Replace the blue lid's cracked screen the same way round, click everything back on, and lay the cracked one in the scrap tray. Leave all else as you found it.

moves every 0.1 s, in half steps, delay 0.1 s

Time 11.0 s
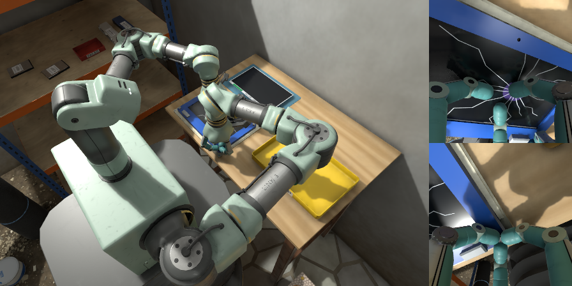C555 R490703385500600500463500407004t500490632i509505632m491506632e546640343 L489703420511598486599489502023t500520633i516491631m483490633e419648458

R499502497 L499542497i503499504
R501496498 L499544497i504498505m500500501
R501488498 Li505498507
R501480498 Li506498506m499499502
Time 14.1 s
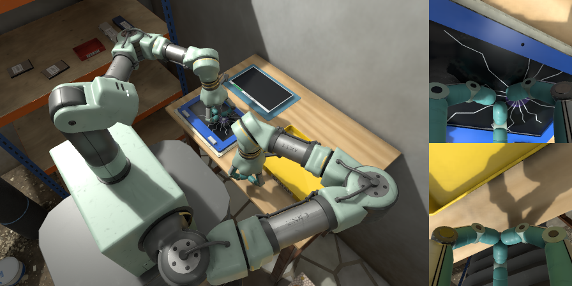C555 R512701354500600500463500407004t500490632i508505632m491505632e566638309 L489704422511599491599489502014t500516630i511491626m488493628e419648458

hold
R502508501
R500502500
hold
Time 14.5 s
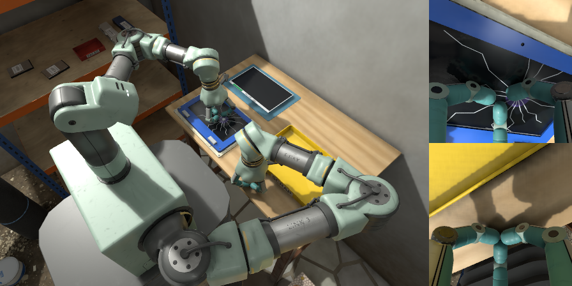C555 R513706353500600500463500407004t500490632i508505632m491505632e566641308 L489704422511599491599489502014t500516630i511491626m488493628e420648458

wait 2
R500500500t500505496i495497496m505496496
Rt500502499i498499499m502499499
Rt500499500i501500500m499500500
Rt500498500i502501500m498501500
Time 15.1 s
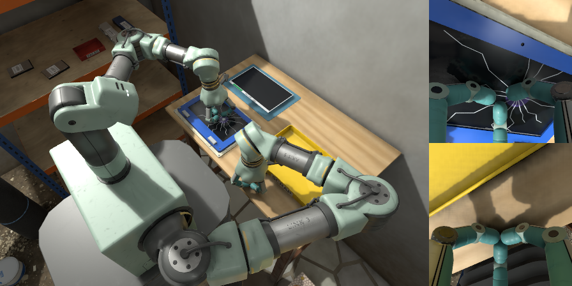C555 R513706353500600500463500407004t500490632i508505632m491505632e566642308 L489704422511599491599489502014t500516630i511491626m488493628e420648458

Rt500496500i503502500m497502500
R500496500t500492500i507504500m493504500
R500476500500504500500t500488500i511506500m490506500
R498454506500510500500
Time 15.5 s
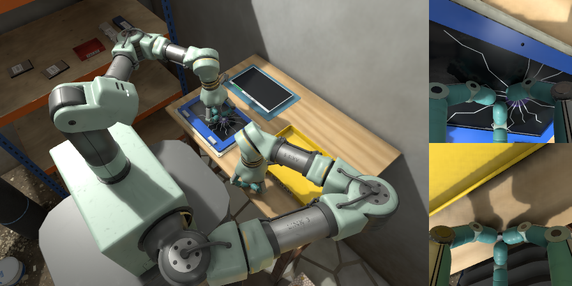C555 R513706353500600500463500407011t500485632i511506632m488507632e566642308 L489704422511599491599489502014t500516630i511491626m488493628e420648458

R475440533499522502500i506504501m494503501
R450444568497532501500
R423460602497538503500
R407478624497540501500
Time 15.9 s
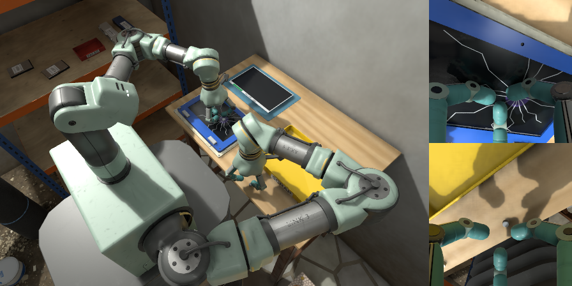C555 R511699356500600500455500411031t500476632i520512632m480511632e565638312 L489704422511599491599489502014t500517630i512491626m488492628e420648458

R399492633497542501500
R396498635499542502500
R397502633499542502500
R404506622499540502500e399524612
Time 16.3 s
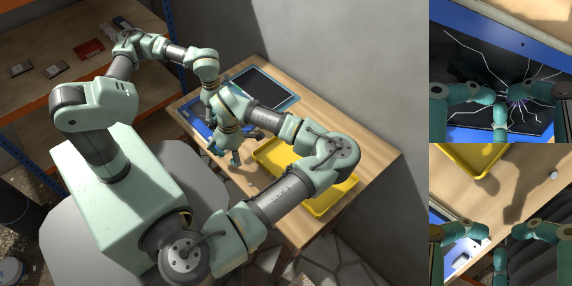C555 R496696376499600498436498423032t500476632i520512633m479511633e552638335 L489704422511599491599489501014t500517630i511491626m488493628e420648458

R430522590499532502500
R459538552499522502500
R485536520 Lm496498504
hold
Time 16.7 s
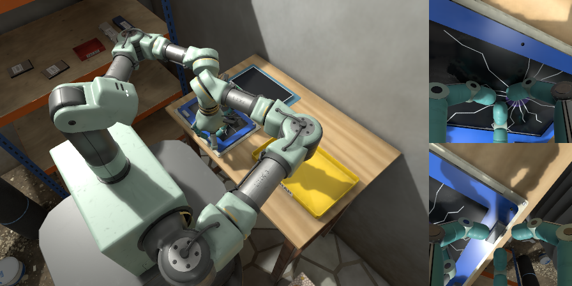C555 R483699392498600497423496436032t500476632i520512633m479511633e539642350 L489704422511599491599489501014t500517630i511492626m488493628e420648458

hold
hold
hold
Rt500505500i496498500m504498500
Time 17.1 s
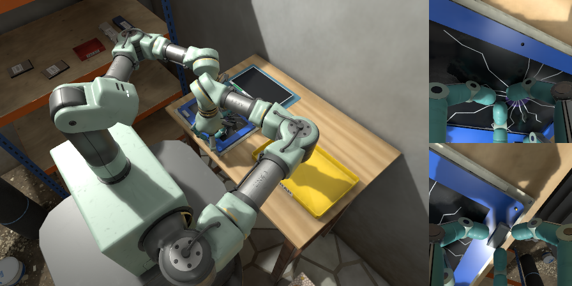C555 R482702393497600497422496438032t500476632i520512633m479511633e538645350 L489704422511599491599489501014t500517630i511491626m488493628e420648458

R503500499t500506500i496497500
R502502501i496497500m505498500
R502504501t500504500i496497500m502499500
Ri495497500m499500500
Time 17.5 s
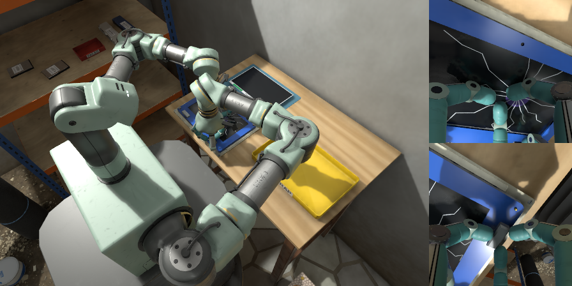C555 R482702393497600497422496438023t500481632i517510633m483510633e538645350 L489704422511599491599489501014t500517630i511491626m488493628e420648458

Rt500503500
Rt500498500i495496499m499500500
Ri495496499
Ri495496499
Rt500502499i496497497m503498498
Rt500509496i489493492m511494493
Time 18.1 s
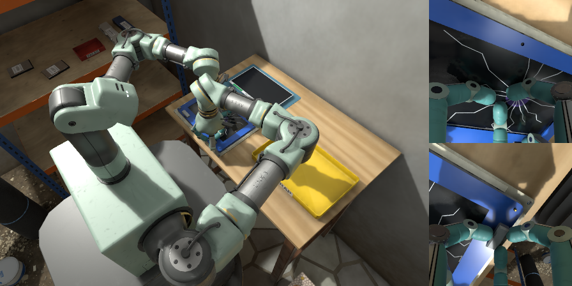C555 R482702393497600497422496438021t500481633i513509634m482510633e538645350 L489704422511599491599489501014t500517630i512491626m488493628e420648458

Rt500514492i483489485m517490487
R502496501t500514491i483487484m517490487
R502492501t500514491m512489490
R502488501t500515491i490486490
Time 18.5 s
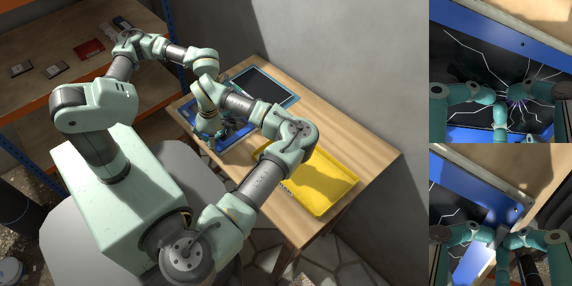C555 R482703393497600497422496438011t500484632i505509630m490510629e538645350 L489704422511599491599489501014t500517630i511492626m488493628e420648458

R502484501t500515490i491486490m511488490
R502480501i492486490
R502478501
R502480501t500513490i496486492m508489491
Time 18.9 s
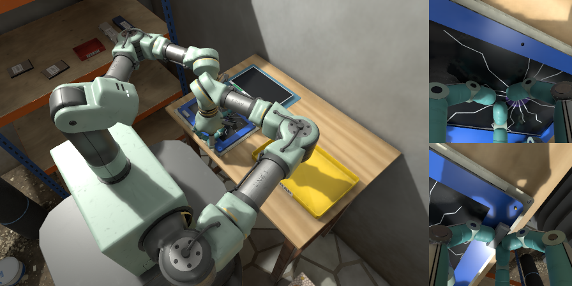C555 R482701393497600497422496438010t500484633i503509630m490509630e538644350 L489704422511599491599489501014t500517630i511492626m488493628e420648458

R501486498i497486493m507489492
R500488500
Rt500515489i498486493
hold
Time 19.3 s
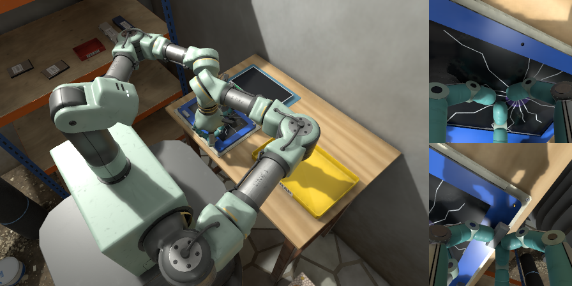C555 R482698393497600497422496438010t500483633i504508630m490508630e538642350 L489704422511599491599489501014t500517630i511492626m488493628e420648458

hold
hold
R511490489500524500500t500516488i497485493m507489491
R523484477501546498500
R539484458501572498500t500517487i497484493m508488491
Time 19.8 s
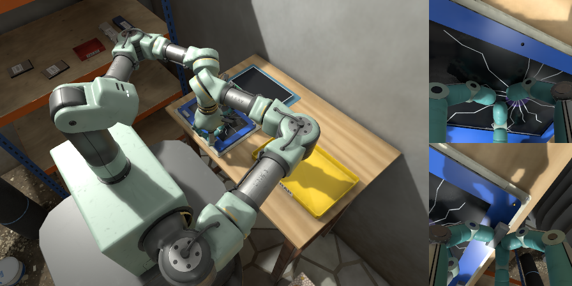C555 R482698393497600498421496439010t500483633i504508630m490508630e538642350 L489704422511599491599489501014t500517630i511492626m488493628e420648458

R552490444501584498500i498484493
R560496434499592497500
R564498429499596497500
R565498427499596497500t500517486i499484493m507488491
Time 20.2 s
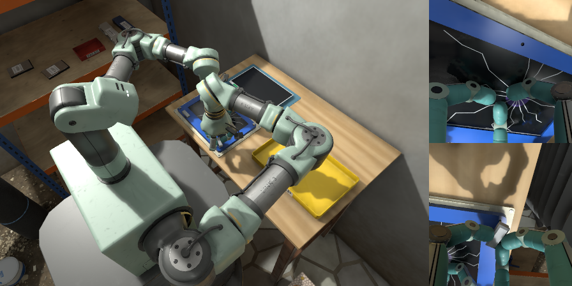C555 R489696386498600499403498475010t500483633i504508630m491508630e546644343 L489704422511599491599489501014t500517630i511491626m488493628e420648458

R565500427499598497500e552536426
R563502431499596497500e549544425
R559508436499596497500i500483494m506488492e540542430
R547528450499596497500
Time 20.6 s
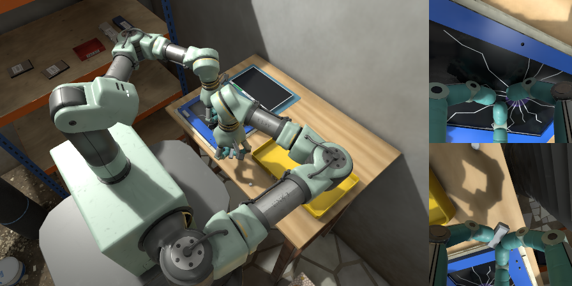C555 R499696375499600500404499527010t500482632i504508630m491508630e554650332 L489704422511599491599489501014t500517630i511491626m488493628e420648458

R531548467499592497500
R516556483499574497500
R508554492501552498500
R503536497500530500500t500518486m505487492
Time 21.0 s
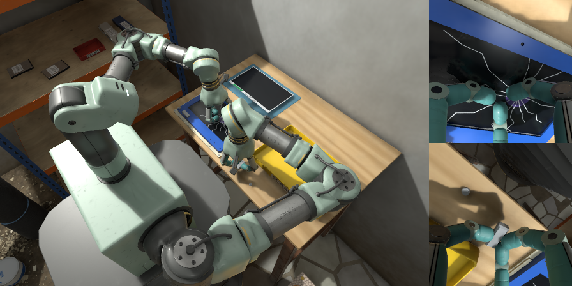C555 R505702368500600500428500570009t500482632i504507630m491508630e557658324 L489704422511599491599489501014t500517630i511491626m488493628e420648458

R500520500500514500500
Ri500484495
hold
hold
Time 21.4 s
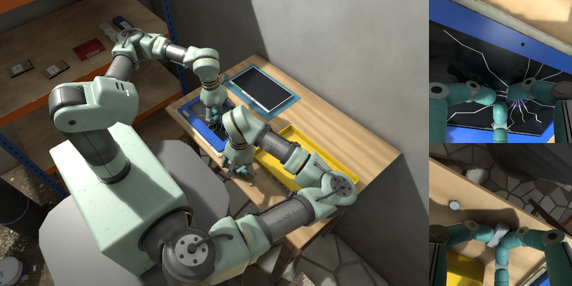C555 R505706368500600500438500579010t500482632i504507630m491507631e557663323 L489704422511599491599489501014t500517630i511491626m488493628e420648458

hold
Rt500510493i499493497m503495496
R501500498t500499500i499500500m501500500
Rt500498500i501501500m499501500
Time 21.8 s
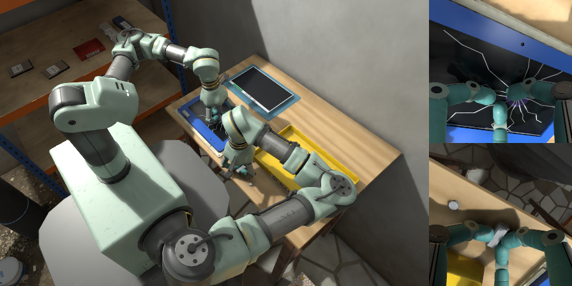C555 R505706368500600500438500579010t500482632i504508631m491508631e557663323 L489704422511599491599489501014t500517630i511491626m488493628e420648458

Rt500497500i503501500m497501500
R502502501t500496500i504502500m496502500
R502498501500498500500t500494500i511505501m493503501
R502482501500490500500t500497500i511503501m494502501
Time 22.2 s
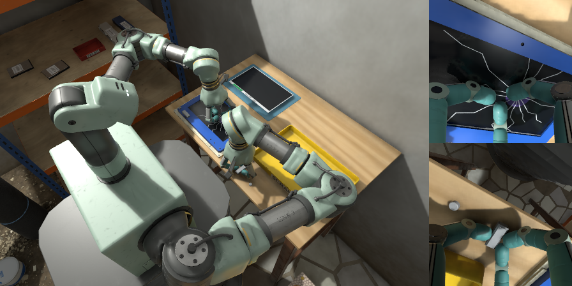C555 R505707368500600500438500579017t500478633i507509631m488509631e557663323 L489704422511599491599489501014t500517630i511491626m488493628e420648458

R502462501500478500500t500501500i510502501m495501501
R503444508500454500500i506500501
R506440518500430500500m498500501
R512450538500410500500
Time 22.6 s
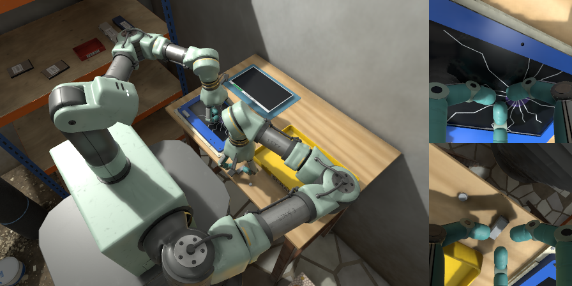C555 R506701368501600500428500569027t500477633i518512632m482511632e557659324 L489704422511599491599489501014t500517630i511491626m488493628e420648458

R521470559500402500500
R527486576499398502500
R530496584500398500500
R530498588500398500500
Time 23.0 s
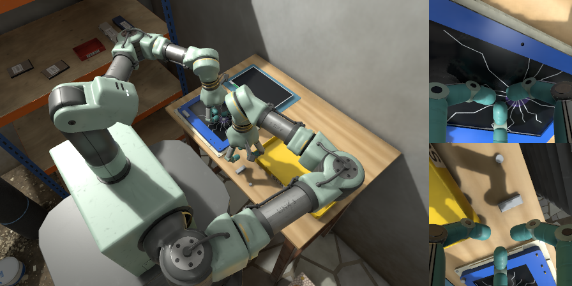C555 R509696377500600500403500524028t500478633i519511632m481511633e557648327 L489704422511599491599489501014t500517630i511491626m488493628e420648458

R532498589502398501500
R532498589500396500500
R532498589500396500500
R532498589502396501500
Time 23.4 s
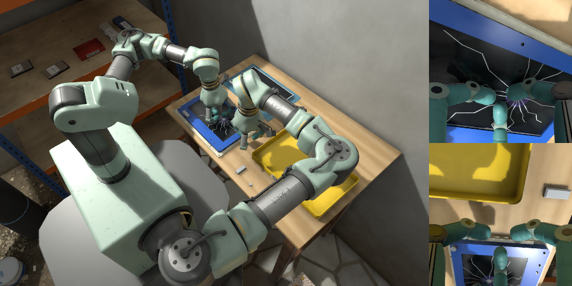C555 R513696391500600500405500469028t500478633i519511632m481511633e554641333 L489704422511599491599489501014t500517630i511491626m488493628e420648458

R533500587502398501500e464478544
R531506582502398501500
R528512572503402499500
R518526551501418498500
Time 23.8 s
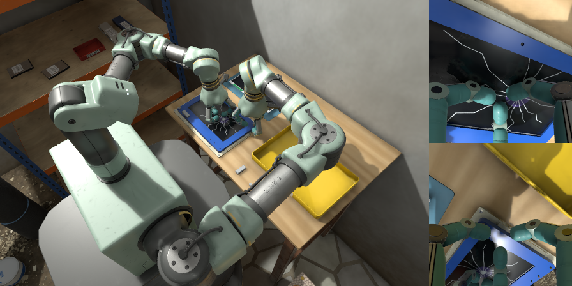C555 R518697404499600499435499424028t500478633i519511632m481511633e548636340 L489704422511599491599489501014t500517630i511491626m488493628e420648458

R510534528503440499500
R505530509500466500500
hold
R503506499
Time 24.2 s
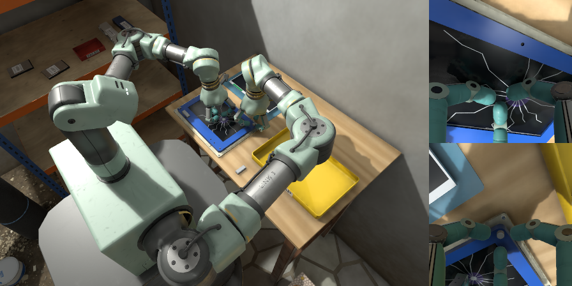C555 R520701409500600500463500407028t500478633i519511632m481511633e545637344 L489704422511599491599489501014t500517630i511492626m488493628e420648458

hold
hold
Rt500505500i497498501m504498500
R502502501i497497501
Rt500505500i496497500m505497500
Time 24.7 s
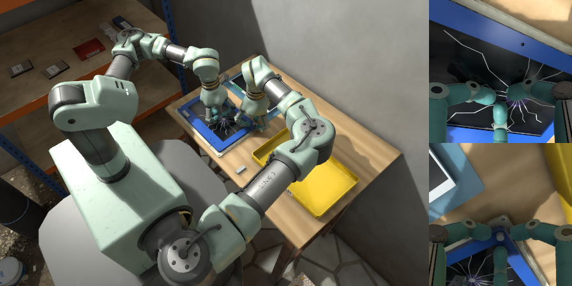C555 R520702409500600500463500407024t500480633i518511633m483510633e545637344 L489704422511599491599489501014t500517630i511491626m488493628e420648458

Rt500504500i495497500m505497500
R501502498t500504500i495497500m505497500
R501502498t500504500i495497500m505497500
R501504498t500504500i495497500m505497500
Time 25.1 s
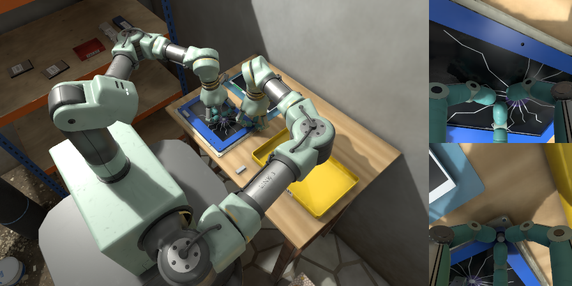C555 R520702409500600500463500407012t500486633i512507633m488507633e545637344 L489704422511599491599489501014t500517630i511492626m488493628e420648458

R503506499t500504500i495497500m505497500
Rt500505500i499500500m500500499
Rt500501498i497498497m503498497
Rt500504496i492495494m508496494
